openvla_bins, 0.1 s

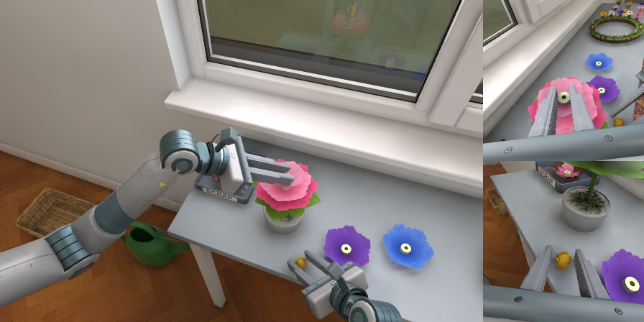R 146 246 841, -35 -14 93, 87 -41 26, 40. L 101 30 787, 86 18 49, 19 76 -62, 20. Camera 847, -6 -62 -78

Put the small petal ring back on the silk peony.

128 128 129 128 128 128 79 128 130 130 128 128 128 39
